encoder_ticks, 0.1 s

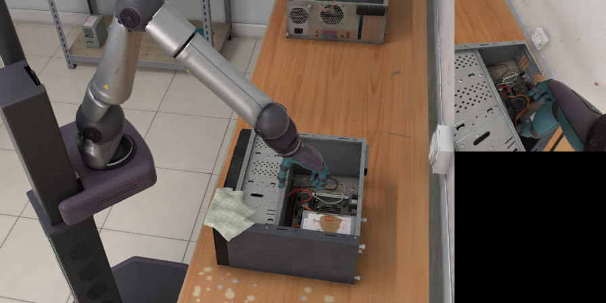R joints 45 27 -8 104 35 33 -63, 400 -335 211, -19 4 -98, 95 -25 -19, 69, tips 15 6 125, 21 91 126, 4 90 125, -13 90 122, -28 88 109. Torso joints 692. Camera -205 -1105 1252, 35 63 -69, 84 -53 -7
2557,2350,1960,3228,2443,2425,1328,69,15,6,125,21,91,126,4,90,125,-13,90,122,-28,88,109,692

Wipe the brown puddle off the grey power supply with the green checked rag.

2627,2277,1979,3336,2536,2388,1207,48,15,18,125,21,80,126,4,78,125,-13,78,122,-28,75,109,692
